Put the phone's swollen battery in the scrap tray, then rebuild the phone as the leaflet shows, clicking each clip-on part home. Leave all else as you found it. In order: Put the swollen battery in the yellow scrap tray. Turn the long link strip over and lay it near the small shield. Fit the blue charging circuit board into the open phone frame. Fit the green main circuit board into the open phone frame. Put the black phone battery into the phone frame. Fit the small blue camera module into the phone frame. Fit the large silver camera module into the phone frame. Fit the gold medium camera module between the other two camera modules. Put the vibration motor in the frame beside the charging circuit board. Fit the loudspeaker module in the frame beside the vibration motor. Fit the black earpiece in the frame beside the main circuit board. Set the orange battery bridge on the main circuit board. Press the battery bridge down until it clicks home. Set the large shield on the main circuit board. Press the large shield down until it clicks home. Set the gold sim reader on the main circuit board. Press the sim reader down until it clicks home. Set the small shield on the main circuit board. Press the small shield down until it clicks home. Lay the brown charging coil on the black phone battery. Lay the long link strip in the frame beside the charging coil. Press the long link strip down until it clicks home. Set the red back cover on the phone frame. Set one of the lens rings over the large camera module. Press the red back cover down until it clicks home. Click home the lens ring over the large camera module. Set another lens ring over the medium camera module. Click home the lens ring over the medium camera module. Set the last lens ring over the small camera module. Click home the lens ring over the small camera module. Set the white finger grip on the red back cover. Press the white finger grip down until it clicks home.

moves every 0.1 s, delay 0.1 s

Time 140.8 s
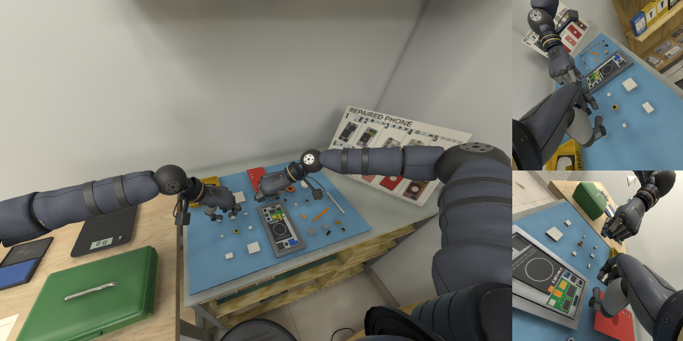C542 R510624350481597514405485474007t517531606i518563608m506543574r490540566l479539560e605553314 L476620327501600500405501468006t517468607i518438608m506457574r490459566l479461559e386561279

R537488542492522491500e500484499 L514524495
R536495541491521492500e498488501 L507521498501500498500
R529500533493517494500e496494503 L502514499
R522503524495512496500e496498503 L500508499
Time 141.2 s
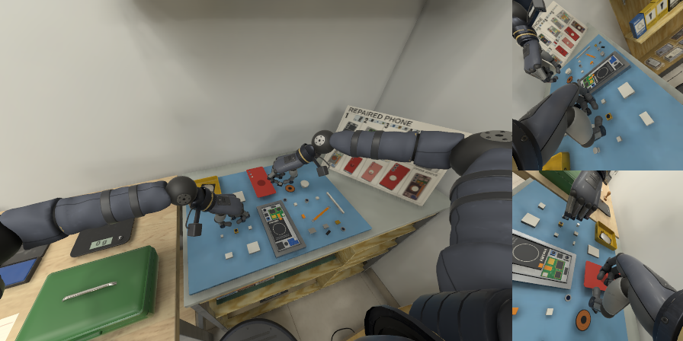C542 R525619366495600506400495506007t517531606i518563608m506543574r490540566l479539560e606547313 L482628325504600501405504469006t517468607i518438608m506457574r490459566l479461559e388566281

R514504515497508497500e496499503
R507503508498505498500 L500500500
R502502503
R500501501
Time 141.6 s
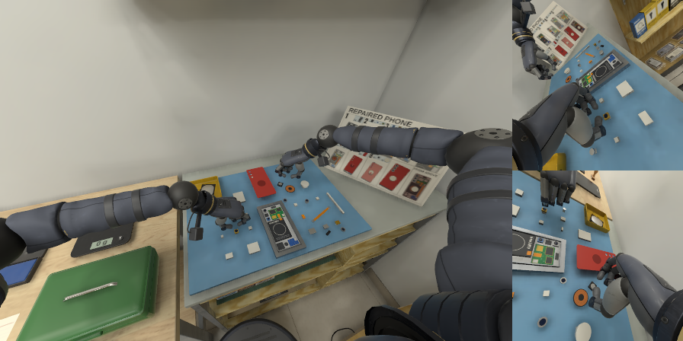C542 R532621373500600500402500520007t517531606i518563608m506543574r490540566l479539560e604546315 L482630325504600501405505469006t517468607i518438608m506457574r490459566l479461559e388568280

L500500500
R500500500
hold
L500505500
L501511500
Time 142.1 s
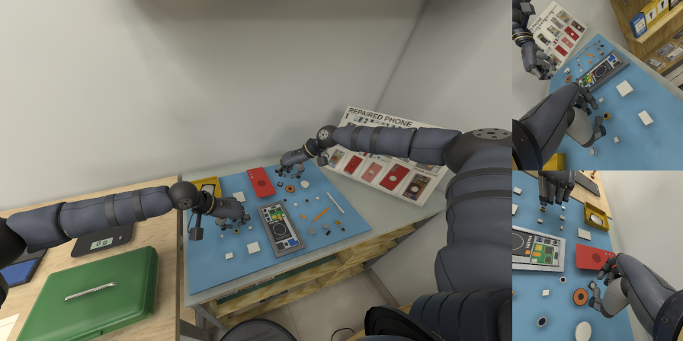C542 R532621374500600500402500520007t517531606i518563608m506543574r490540566l479539560e604546315 L482630325504600501405505469006t517468607i518438608m506457574r490459566l479461559e389568280

L501515500500500499500
L501515500
L500512500
L500508500
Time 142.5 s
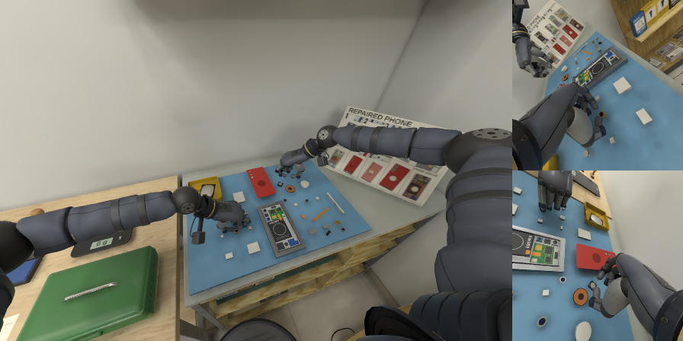C542 R532621374500600500402500520007t517531606i518563608m506543574r490540566l479539560e604547315 L483636325505600501405506469006t517468607i518438608m506457574r490459566l479461559e389571280

hold
hold
L500500500t500498500i500502500
Lt500495500i500505500
hold
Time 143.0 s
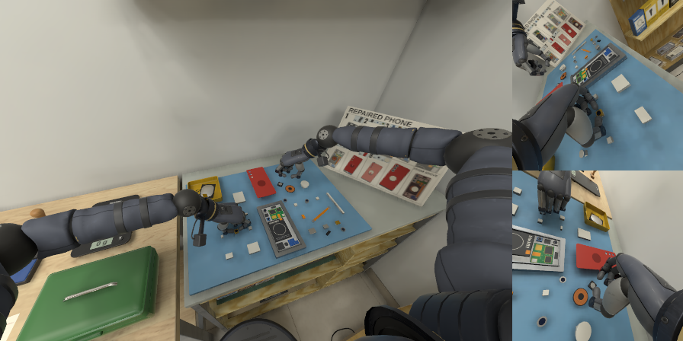C542 R532621374500600500402500520007t517531606i518563608m506543574r490540566l479539560e604547315 L483638325505600501405505469006t517468607i518438608m506457574r490459566l479461559e390573280

Li500505500
Lt501501499i501502499
Lt501499497i501504497m500499498r500500498l500499498
Lm501500497r500500497
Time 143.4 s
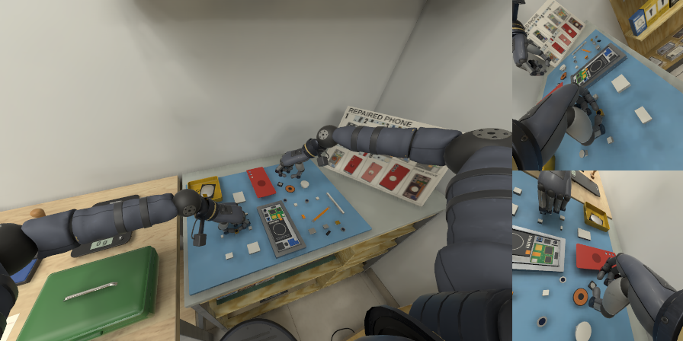C542 R532621374500600500402500520007t517531606i518563608m506543574r490540566l479539560e604547315 L483638325505600502405506469002t517465607i518441609m506457574r490459566l479461559e390573280

Lt500497498l501500497
Li500503499m500500497r500500497l500500498
L500498499t500497499m500500497r500500497l500500498
L500494499m500500497l500499498
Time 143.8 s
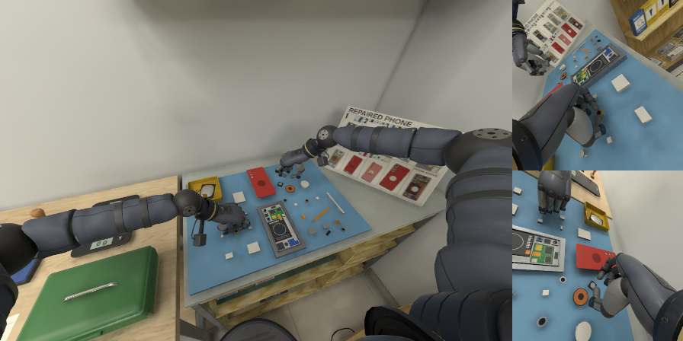C542 R532621374500600500402500520007t517531606i518563608m506543574r490540566l479539560e604547315 L483638325505600501405505469002t518466606i518441608m507457570r490459563l479461556e390573280

L500490500
L499487500m500499498r499499498l500499498e498488502
L499486500e497488501
L499487500e498493500
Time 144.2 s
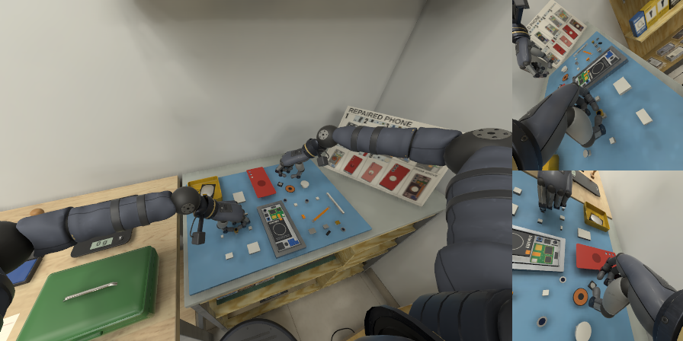C542 R532621374500600500402500520007t517531606i518563608m506543574r490540566l479539560e604546315 L483634325505600502405506469002t518466606i518441608m507457567r490459560l479460554e389570280

L500491499
L500494500
hold
hold
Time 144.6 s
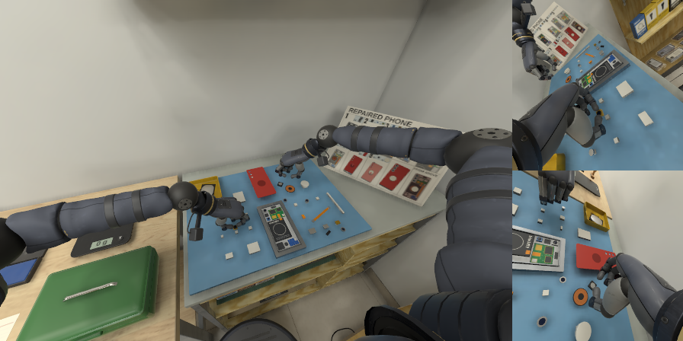C542 R532621374500600500402500520007t517531606i518563608m506543574r490540566l479539560e604546315 L482630325505600501405505469003t518466606i518441608m507456566r490459559l478459553e388568280

hold
L510498505501499503500
L522497512503499506500
L535497519504499509500
